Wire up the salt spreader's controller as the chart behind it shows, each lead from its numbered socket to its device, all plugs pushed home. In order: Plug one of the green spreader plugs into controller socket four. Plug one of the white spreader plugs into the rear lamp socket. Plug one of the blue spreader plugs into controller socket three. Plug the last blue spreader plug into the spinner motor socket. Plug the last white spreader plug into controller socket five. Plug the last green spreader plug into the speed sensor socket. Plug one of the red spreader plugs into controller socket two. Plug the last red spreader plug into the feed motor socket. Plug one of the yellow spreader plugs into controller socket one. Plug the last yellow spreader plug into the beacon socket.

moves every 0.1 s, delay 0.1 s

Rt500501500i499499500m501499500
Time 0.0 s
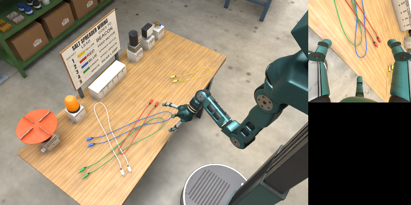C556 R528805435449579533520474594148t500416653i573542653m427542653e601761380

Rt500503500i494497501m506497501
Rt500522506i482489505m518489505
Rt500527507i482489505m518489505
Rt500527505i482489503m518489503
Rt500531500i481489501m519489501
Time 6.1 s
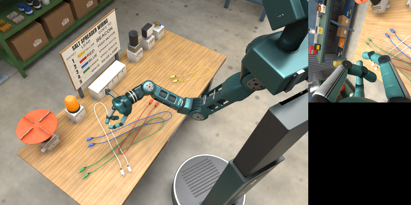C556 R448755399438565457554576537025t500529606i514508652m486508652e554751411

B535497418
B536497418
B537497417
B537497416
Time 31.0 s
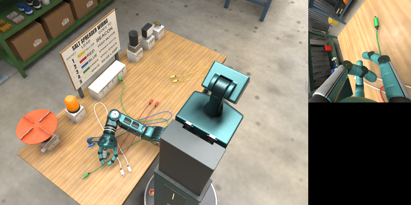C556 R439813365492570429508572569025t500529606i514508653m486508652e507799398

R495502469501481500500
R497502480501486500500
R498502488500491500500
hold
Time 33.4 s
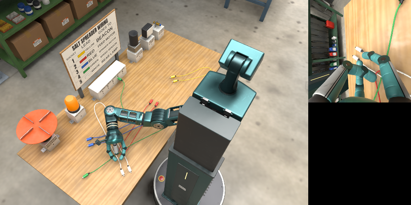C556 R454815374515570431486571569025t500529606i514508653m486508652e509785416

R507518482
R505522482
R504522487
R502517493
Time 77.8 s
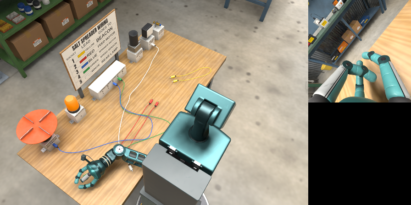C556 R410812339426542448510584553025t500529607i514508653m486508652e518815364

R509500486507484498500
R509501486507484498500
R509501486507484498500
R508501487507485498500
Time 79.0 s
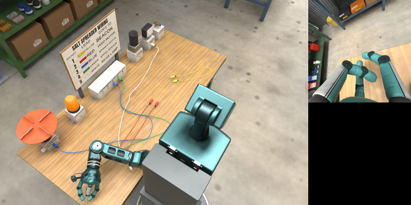C556 R421814323479567429475566571025t500530606i514508653m486508652e494802366

R502501494504488489500
R502501495504489488500
R501501497502491487500
R500501498501494486500
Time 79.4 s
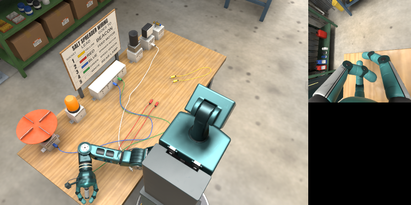C556 R423815321506573431474567569025t500530606i514508653m486508652e481790365

R500501499500497488500
R500500499500499491500
R500500500500500495500
R500500500500500498500
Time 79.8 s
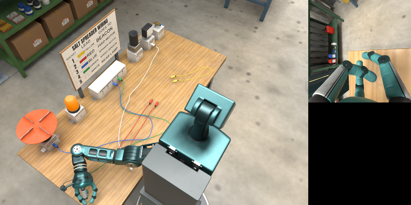C556 R423815320518571432482571568025t500529607i514508653m486508652e476783365

hold
hold
B501500500
B508500500
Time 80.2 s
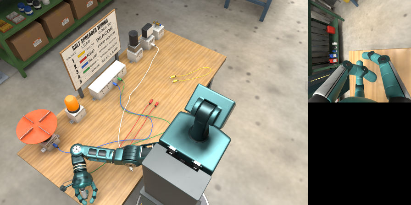C556 R423815320518571432482571568025t500530606i514508653m486508652e475783365

B519500500
B532500499
B543500499
B552500500
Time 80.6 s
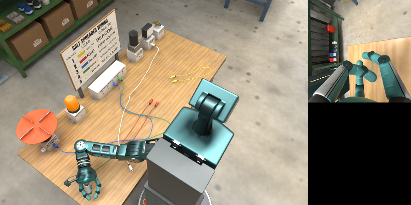C556 R429815328518571432482571569025t500529607i514508653m486508652e479783371

B558500500
B562500499
B565500499
B565500499
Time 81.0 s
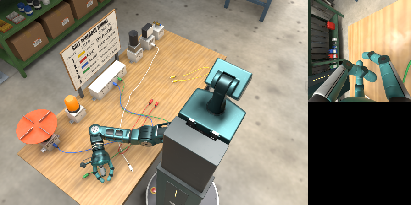C556 R443815350518571432482571568025t500530606i514508653m486508652e493783392

B563500499
B557500499
B550500499
B540500499
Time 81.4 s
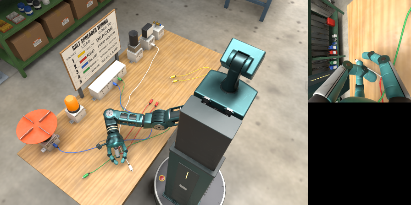C556 R458815372518570431482571568025t500529607i514508653m486508652e508783414

B530500500
B518500500
hold
hold
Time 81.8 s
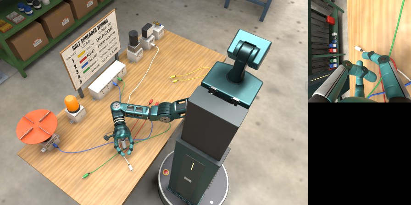C556 R464815382518570431482571568025t500530606i514508653m486508652e516783426

hold
hold
hold
R504504494
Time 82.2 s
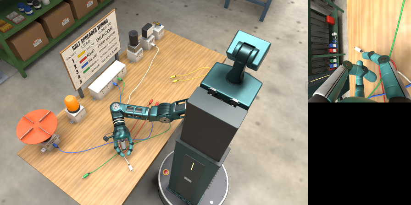C556 R464815381518571431483571568025t500530606i514508653m486508652e516783426

R507511485
R509519480
R508522481
R506521487
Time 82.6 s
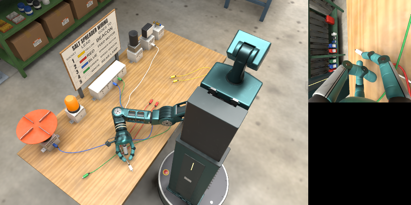C556 R467822374518571432483571568025t500529607i514508653m486508652e519788422

R503517493
R502513498
R501509499
hold
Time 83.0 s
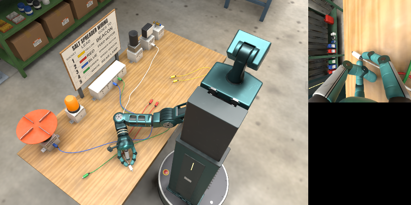C556 R468827372518570431483571568024t500530606i513508652m486508652e520788421

Rm500500502
Ri503502501
Ri504502502m499501503
Ri505503502m496502503
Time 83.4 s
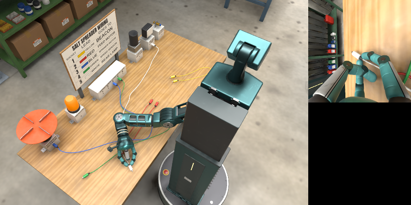C556 R468827372518570431482571568022t500529607i513507652m488507652e519788421

R500503499500500500500t500500499i506503503m494503503
Ri506504503m492505502
Rt500500501i491495498m509495496
Rt500500501i485491491m516491490
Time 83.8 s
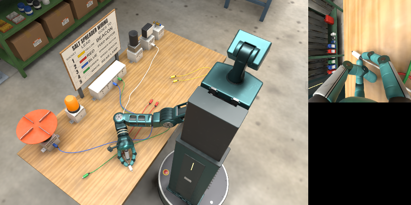C556 R468827372517570431482571568023t500529606i513508652m488507652e519788421

R501503500
Ri491496494m512493493
Rt500500498i491496495
Ri491496495
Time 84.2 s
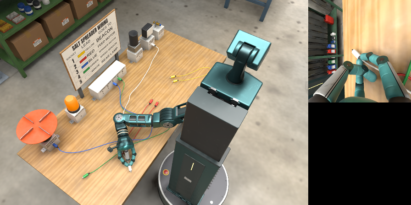C556 R468828372517570431482571568017t500529607i509505651m492505651e519788421

Ri491496495m511493493
Ri491497495m511493493
Rt500500501i491497496m511493493
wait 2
R500495500
R500488501
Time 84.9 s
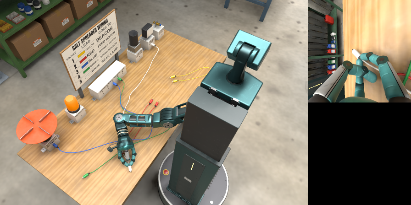C556 R468828372517570431482571568017t500530606i510506651m492505651e519788421

R500478504500502500500
R500470509500504500500
R501464513500505500500
R501460516500507500500
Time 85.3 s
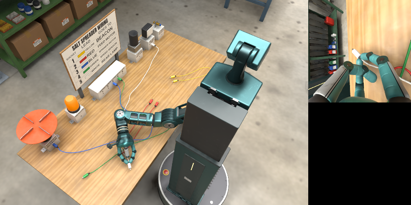C556 R468817375515571431485571569017t500530606i510506651m492505651e523792423

R501458519499509500500
R501458523499510500500
R501459528500512500500
R502462532500514499500
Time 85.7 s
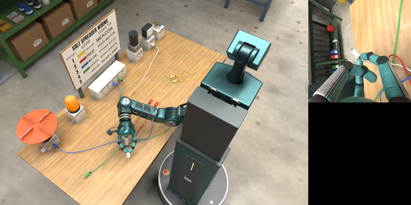C556 R468802382506571430493571570017t500530606i510506651m492504651e525794427

R503467535499516499500
R502472537499517500500
R502478539500518500500
R502484540500519500500
